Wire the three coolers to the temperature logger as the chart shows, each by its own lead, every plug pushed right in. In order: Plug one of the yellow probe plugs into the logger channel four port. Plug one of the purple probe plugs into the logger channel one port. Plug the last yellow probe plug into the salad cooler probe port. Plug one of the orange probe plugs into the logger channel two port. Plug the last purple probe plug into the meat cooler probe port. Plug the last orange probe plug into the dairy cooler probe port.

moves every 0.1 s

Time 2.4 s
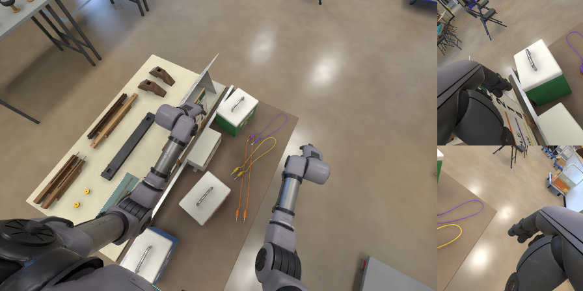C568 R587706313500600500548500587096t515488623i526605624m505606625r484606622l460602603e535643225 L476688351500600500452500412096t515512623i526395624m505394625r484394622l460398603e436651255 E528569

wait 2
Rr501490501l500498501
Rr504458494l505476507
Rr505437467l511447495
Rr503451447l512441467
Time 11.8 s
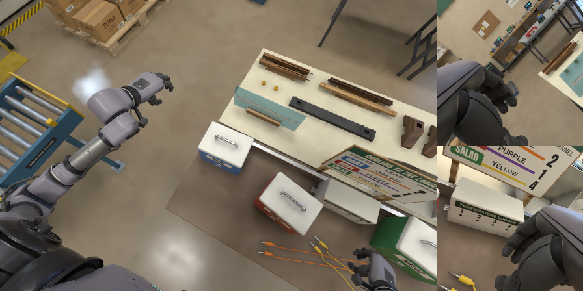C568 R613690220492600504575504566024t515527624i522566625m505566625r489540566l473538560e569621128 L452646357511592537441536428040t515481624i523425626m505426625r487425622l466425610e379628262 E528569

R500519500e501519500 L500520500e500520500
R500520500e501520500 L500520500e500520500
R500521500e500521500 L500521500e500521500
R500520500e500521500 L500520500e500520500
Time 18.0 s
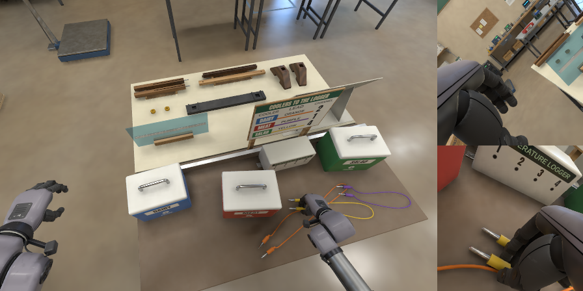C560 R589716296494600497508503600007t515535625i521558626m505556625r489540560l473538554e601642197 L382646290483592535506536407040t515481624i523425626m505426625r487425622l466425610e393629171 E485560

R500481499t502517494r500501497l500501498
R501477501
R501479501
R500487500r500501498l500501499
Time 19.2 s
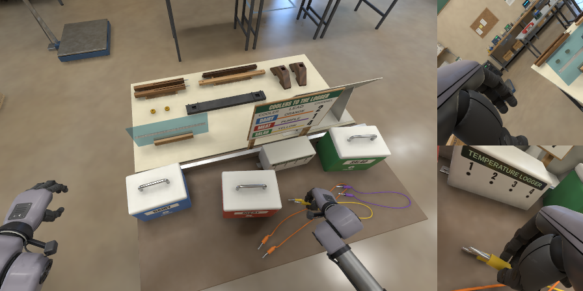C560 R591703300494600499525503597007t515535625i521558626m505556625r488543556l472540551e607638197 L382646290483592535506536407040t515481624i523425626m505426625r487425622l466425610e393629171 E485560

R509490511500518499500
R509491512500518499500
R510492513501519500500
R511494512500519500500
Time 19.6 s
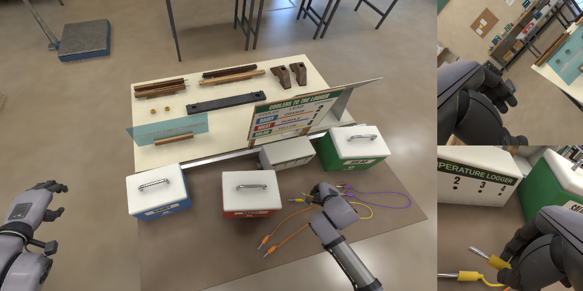C560 R596699305493600501551502586007t515535625i521558626m505556625r488543556l472540551e604641202 L382646290483592535506536407040t515481624i523425626m505426625r487425622l466425610e393629171 E485560

R511496513500518499500
R510498515501518499500
R509500514500518499500
R509502514500518499500
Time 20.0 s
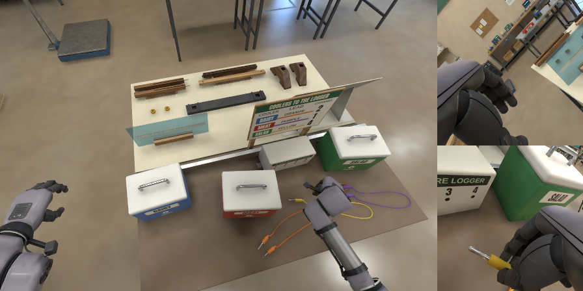C560 R600698310495600503571502571007t515535625i521558626m505556625r488543556l472540551e599645210 L382646290483592535506536407040t515481624i523425626m505426625r487425622l466425610e393629172 E485560

R509504515500518499500
R508505515500519499500
R506507515501519499500
R506509514501518499500
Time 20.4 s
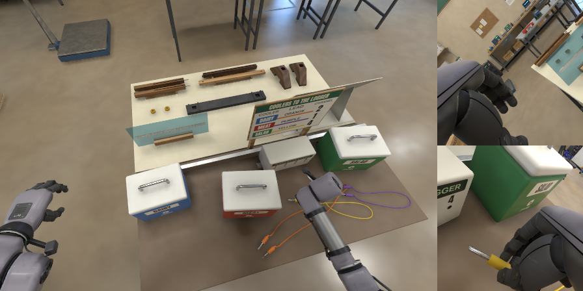C560 R604701317496600505589501545007t515535625i521558626m505556625r488543556l472540551e591649220 L382646290483592535506536407040t515481624i523425626m505426625r487425622l466425610e393629171 E485560

R505510513500518499500
R504509513500517499500
R502509512500515499500
R502507508500511499500
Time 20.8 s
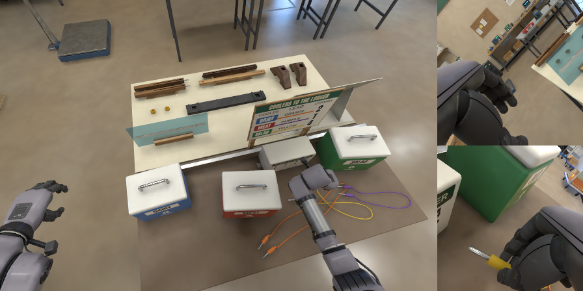C560 R606705323499600506597500522007t515535625i521558626m505556625r488543556l472540551e584651231 L382646290483592535506536407040t515481624i523425626m505426625r487425622l466425610e393629171 E485560

R501504504500506500500
hold
hold
hold
R498499510
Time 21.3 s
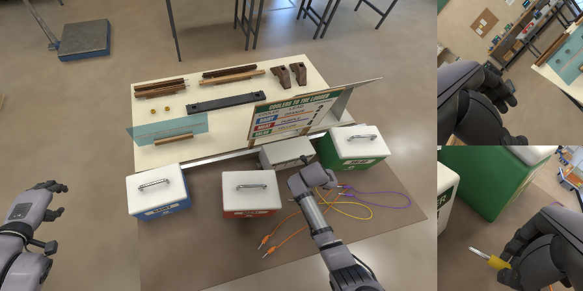C560 R606706323499600506598500519007t515535625i521558626m505556625r488543556l472540551e583651234 L382646290483592535506536407040t515481624i523425626m505426625r487425622l466425610e393629171 E485560

R496499520
R495498525
R495499523
R496500519
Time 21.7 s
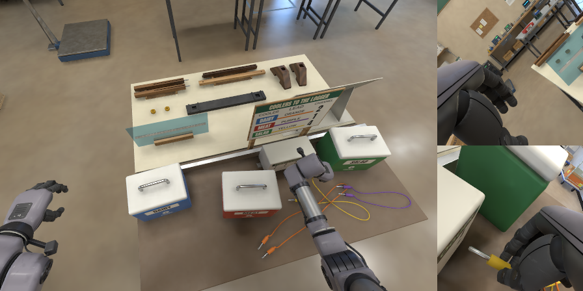C560 R604706333499600506598500519007t515535625i521558626m505556625r488543556l472540551e578650243 L382646290483592535506536407040t515481624i523425626m505426625r487425622l466425610e393629171 E485560

R496500515
R498500509
hold
hold
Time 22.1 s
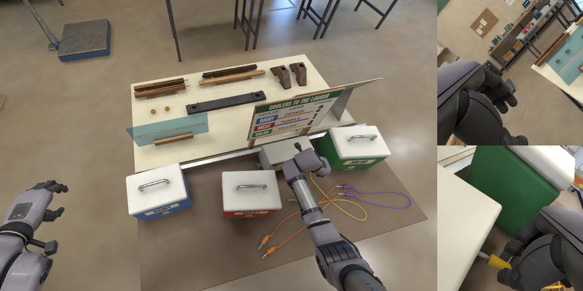C560 R603706337499600506598500519007t514535625i521558626m505556625r488543556l472540551e576648248 L382646290483592535506536407040t515481624i523425626m505426625r487425622l466425610e393629171 E485560

hold
Rt503522492i499488495m500490495
R499500501t504533485i498481492m500485492r500500501l500500501
R498498504t506542477i498477489m500480488
R496497507i498477489
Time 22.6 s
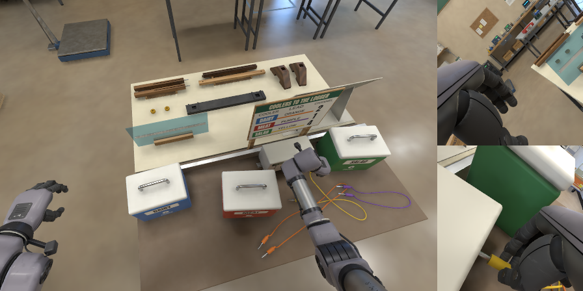C560 R603706338499600506598500519005t514536625i521557626m505555625r488543557l472540552e576648248 L382646290483592535506536407040t515481624i523425626m505426625r487425622l466425610e393629172 E485560

R494497511r500500499l500500499
R493496515i498476489
R493496518501500500500t507541477
R493497519
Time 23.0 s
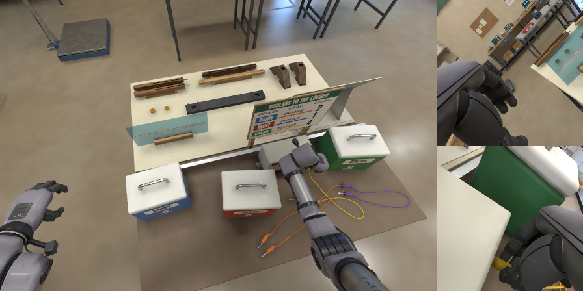C560 R602705341500600504598500518005t512537624i521557626m505556625r488543556l472540551e573647253 L383646290483592534506536407040t515481624i523425626m505426625r487425622l466425610e393629172 E485560

R492497518
hold
hold
R495497509
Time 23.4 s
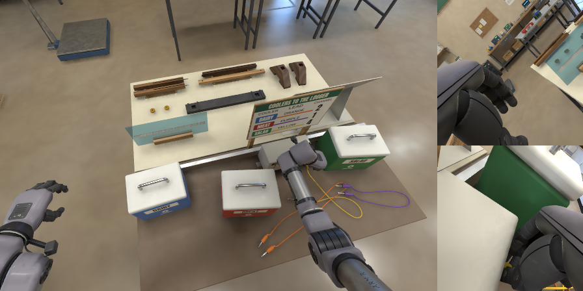C560 R601705343500600504598499518005t512537624i521558626m505556625r488543556l472540551e572646256 L383646290483592534506536407040t515481624i523425626m505426625r487425622l466425610e393629172 E485560

R495497508t508540479
R498498504t506530486i499483492m500487492r500499502l500499502
R501500499t504508496i500498497m500500497r500499505l500499504
R501500499t502492500i501508500m500510500r500497507l501497506
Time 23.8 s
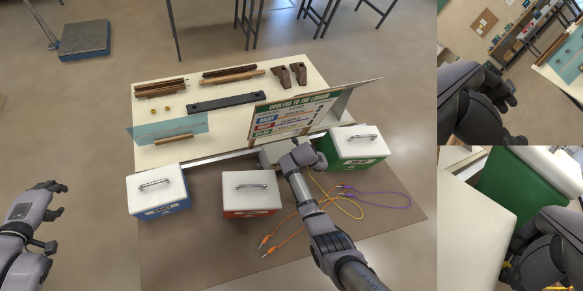C560 R602705342499600506598500518008t514536624i522559625m505558624r488542559l473539554e573647254 L382646290483592535506536407040t515481624i523425626m505426625r487425622l466425610e393629172 E485560

R501498499t502490500i501508499m500511500r500498507l501498506
R502488494t501490501i501508500m500510501r500499505l500499505
R504478486t500495501i500503500m500503501r500500503
R507472475t500499500
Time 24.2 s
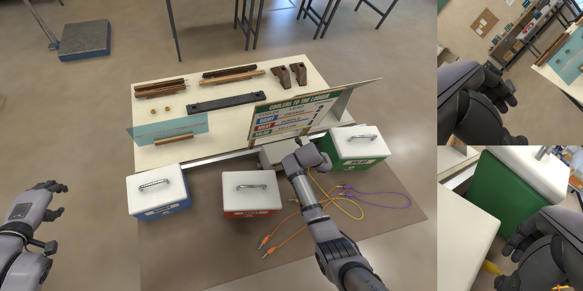C560 R602700340499600506598500519026t515526625i522567625m505568625r489540565l473537559e576648249 L382646290483592535506536407040t515481624i523425626m505426625r487425622l466425610e393629171 E485560

R509471468t500501500
R509478468m500499500
R507488474
R504495485
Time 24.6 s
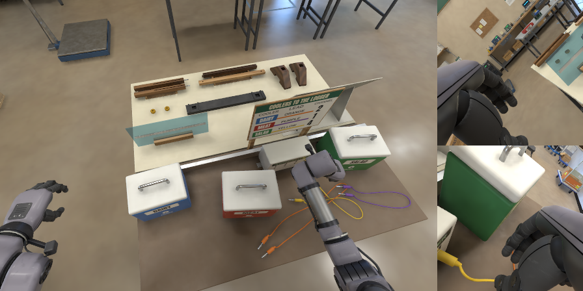C560 R606690326499600506598500519025t515527625i522567625m505567626r489540566l473537560e586649237 L382646290483592535506536407040t515481624i523425626m505426625r487425622l466425610e393629171 E485560

hold
hold
hold
R506502499500495500500
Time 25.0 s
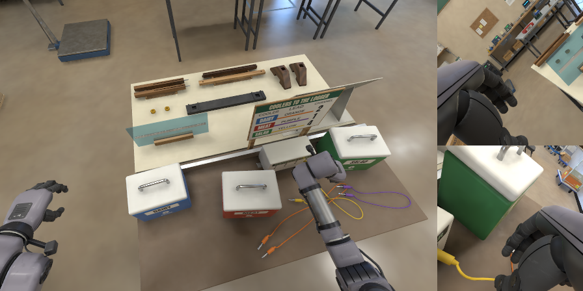C560 R606690326499600506598500520025t515527625i522567625m505566626r489540566l473537560e587649236 L382646290483592535506536407040t515481624i523425626m505426625r487425622l466425610e393629171 E485560

R513504498500490500500
R519505497500485501500
R522506498500482501500
R523506498500482501500
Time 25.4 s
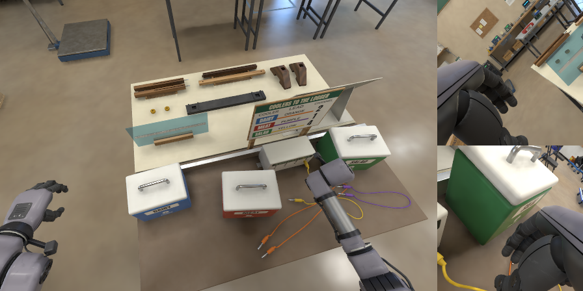C560 R614693324497600505591501542025t515527625i522567625m505566626r489540566l473537560e598645230 L382646290483592535506536407040t515481624i523425626m505426625r487425622l466425610e393629171 E485560

R524506497500481501500
R524505497501481501500
R523506497501481501500
R524506497500481501500
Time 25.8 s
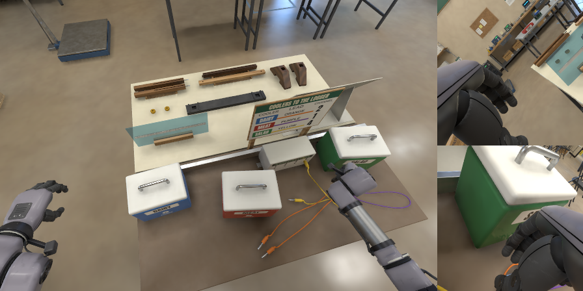C560 R624695323494600504575502566025t515527625i522567625m505566626r489540566l473537560e614636223 L382646290483592535506536407040t515481624i523425626m505426625r487425622l466425610e393629171 E485560

R524506498500481501500
R524506498501481501500
R524507497501481501500
R523508497500481500500
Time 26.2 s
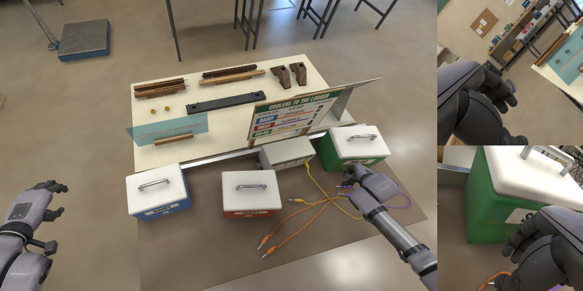C560 R635698322492600502552502585025t515527625i522567625m505566626r489540566l473537560e625624221 L382646290483592535506536407040t515481624i523425626m505426625r487425622l466425610e393629171 E485560

R522509498500481500500
R522509498500481501500
R522509498499481501500
R521511498499482500500
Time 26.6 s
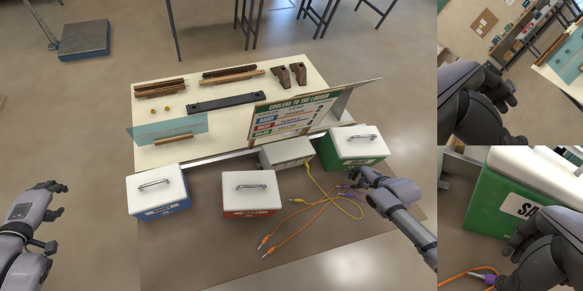C560 R644703321491600499526504597025t515527625i522567625m505566626r489540566l473537560e630619224 L382646290483592535506536407040t515481624i523425626m505426625r487425622l466425610e393629172 E485560

R520512499500482500500
R516511498500484501500
R512508499500488500500
R506504500500494500500
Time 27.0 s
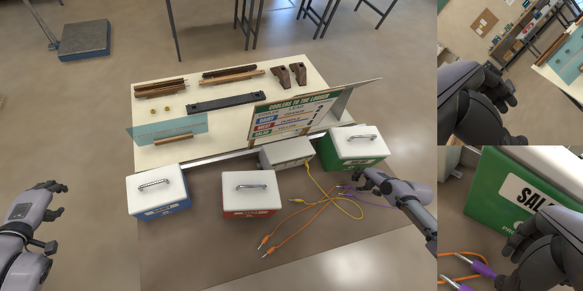C560 R651707320491600497506503600025t515527625i522567625m505566626r489540566l473537560e629618230 L382646290483592535506536407040t515481624i523425626m505426625r487425622l466425610e393629171 E485560

hold
hold
hold
R494508500500500498500t500499500i500501500m500502500
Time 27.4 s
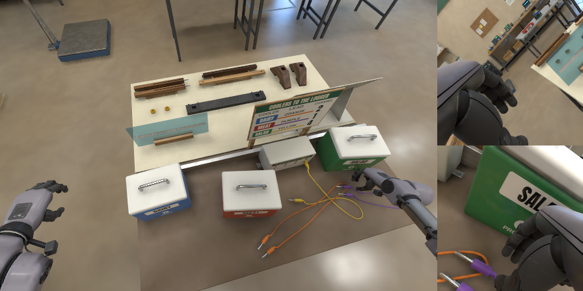C560 R651707320491600497505503600025t515527625i522567625m505567626r489540566l473537560e629618231 L382646290483592535506536407040t515481624i523425626m505426625r487425622l466425610e393629171 E485560

R489515501500501497500t500497500i500502500m500503500
R489516500500502498500i500502500
R493513500
R498511501500500499500i500501500
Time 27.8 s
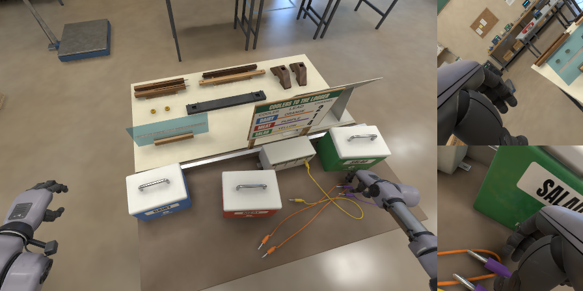C560 R647714320494600497507503600030t515524625i522569625m505569626r489540566l473537560e624625231 L382646290483592535506536407040t515481624i523425626m505426625r487425622l466425610e393629172 E485560

R499510500t500503500i500498500m500497500
R499506499t500506500i500495500m500494500
R500503498
R500501498t500505500i500495500m500494500
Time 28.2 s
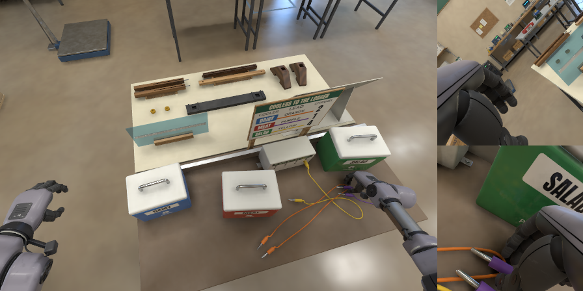C560 R647716320494600497507503600020t515529625i522565625m505564626r489540566l473537560e622627232 L382646290483592535506536407040t515481624i523425626m505426625r487425622l466425610e393629171 E485560

Rt500504500i500495500m500494500
R500501498t500505500i499495500m500494500
R500501498t500505500i499494500m500495500
Rt500506500i499493500m500495500
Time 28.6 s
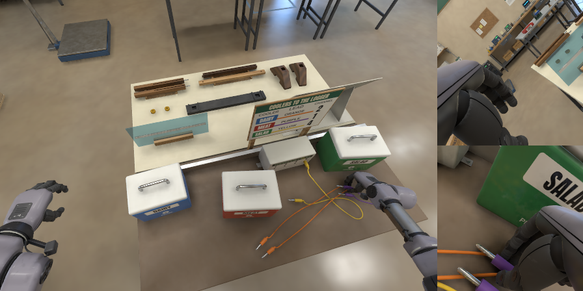C560 R647716319494600497507503600011t515532625i522560626m505557626r489540566l473537560e623627231 L382646290483592535506536407040t515481624i523425626m505426625r487425622l466425610e393629171 E485560

R499502499t500501499i499492499m500500499
Rt500507498i500495498m500497499
Rt501513496i499493497m500494498r500500498l500500498
Rt502519495i499491497m500491497r500500497
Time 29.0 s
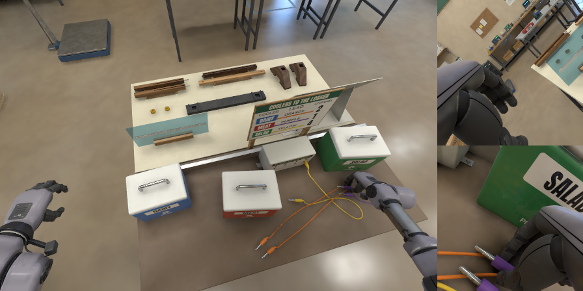C560 R647716320494600497507503600009t514532625i521558626m505556625r489540565l473537559e622627231 L382646290483592535506536407040t515481624i523425626m505426625r487425622l466425610e393629171 E485560

Rt502520494i499490497r500500497l500500497
Rr500500497
R500501499r500500497l500500498
R500499499r500500497l500500498
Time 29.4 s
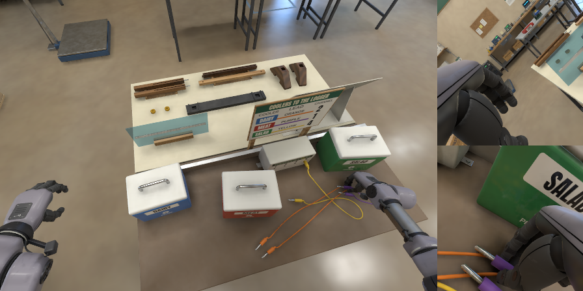C560 R647716319494600497507503600008t514533625i521558626m505556626r489540561l473537556e623627231 L382646290483592535506536407040t515481624i523425626m505426625r487425622l466425610e393629171 E485560

R500495499
R501486500r500501497l500500498
R501479501
R501477501r500501498l500501498
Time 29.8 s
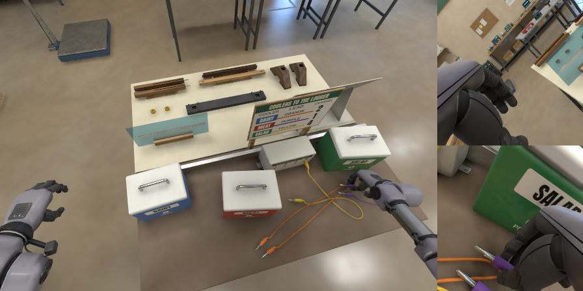C560 R647709319495600497507503600008t514534625i521558626m505556626r488541558l473537554e626622229 L382646290483592535506536407040t515481624i523425626m505426625r487425622l466425610e393629171 E485560

R500480500
R500488500r500501499l500501498
R500496500
hold
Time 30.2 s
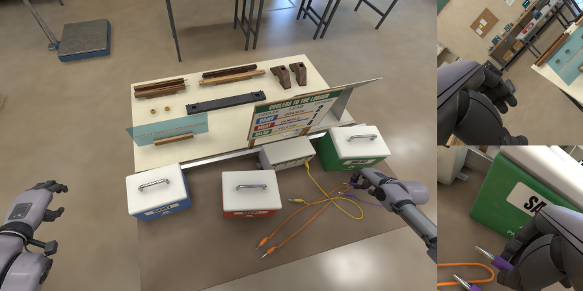C560 R647705319494600497507503600008t514534625i521558626m505556626r488542557l473539552e630617227 L382646290483592535506536407040t515481624i523425626m505426625r487425622l466425610e393629171 E485560

Rr500501499l500501499
R499499500500501500500
R491496500499505500500
R482493499497509501500
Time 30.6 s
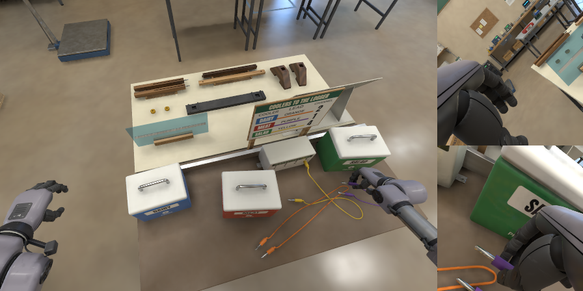C560 R645704319494600497510504599008t514534625i521558626m505556626r488543556l472540551e631617226 L382646290483592535506536407040t515481624i523425626m505426625r487425622l466425610e393629171 E485560

R472491498496512502500
R466489497496515502500
R462489497496517502500
R460491496496518502500
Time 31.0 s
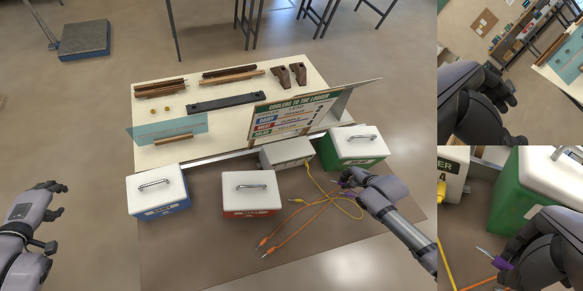C560 R629699318490599492534511593008t514534625i521558626m505556626r488543556l472540551e630619222 L382646290483592535506536407040t515481624i523425626m505426625r487425622l466425610e393629172 E485560

R461493497497518503500
R462494497497517503500
R461496496496517503500
R460498496496517504500
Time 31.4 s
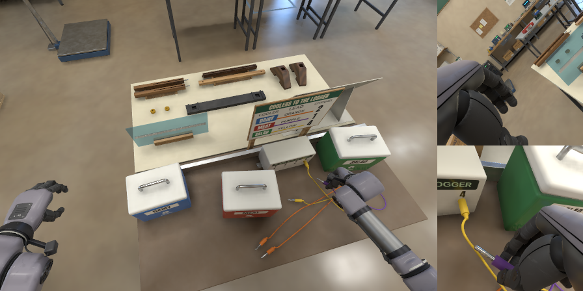C560 R611697316483598491557517580008t514534625i521558626m505556626r488543556l472540551e620630220 L382646290483592535506536407040t515481624i523425626m505426625r487425622l466425610e393629172 E485560

R460500497497517504500
R460502497497517504500
R459505498497517504500
R460507499497517504500
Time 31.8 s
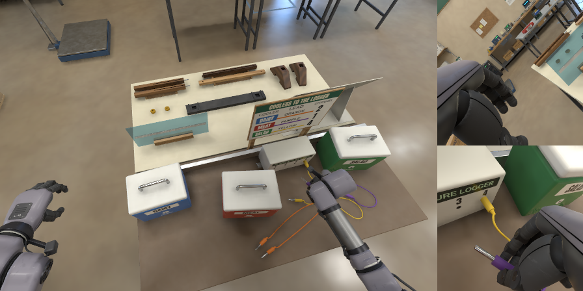C560 R594698316475596493575524562008t514534625i521558626m505556626r488543556l472540551e601644221 L382646290483592535506536407040t515481624i523425626m505426625r487425622l466425610e393629172 E485560

R461509500497517504500
R462511500498517505500
R463514501498517505500
R466515502498516504500
